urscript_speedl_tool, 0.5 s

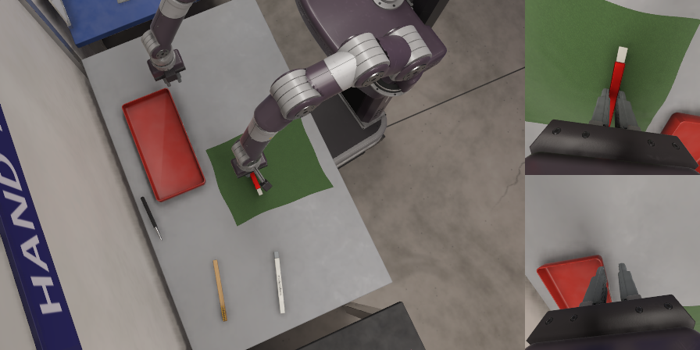R -292 1372 611, 0 100 -1, 92 0 40, 24. L -53 1426 334, 1 100 1, -92 1 -40, 15. Base. Camera 1462, -1 98 22, 100 1 0

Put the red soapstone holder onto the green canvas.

speedl(in_tool([0.000, 0.000, 0.000, 0.00, 0.00, 0.00]), a=5) # right
rq_move(190) # right
speedl(in_tool([0.000, 0.000, 0.034, 0.00, 0.00, 0.00]), a=5) # left
rq_move(187) # left
set_base([0.000, 0.000, 0.000])
